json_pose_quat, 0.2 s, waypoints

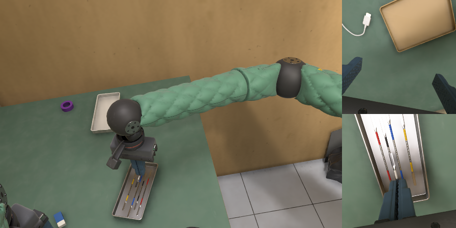R 876 -80 48, 0 0 -100, 97 23 0, 2. L 869 282 216, 0 0 -100, 0 100 0, 110. Camera 462 375 826, 38 -61 -69, -89 -44 -11
{"right": {"position": [0.876, -0.080, 0.048], "rotation": [0.001, 0.621, 0.784, 0.002], "gripper": 0.002}, "left": {"position": [0.869, 0.282, 0.216], "rotation": [0.001, 0.000, -1.000, 0.000], "gripper": 0.110}}

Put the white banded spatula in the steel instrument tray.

{"right": {"position": [0.882, -0.039, 0.036], "gripper": 0.000}, "left": {"rotation": [0.000, 0.000, -1.000, 0.000]}}
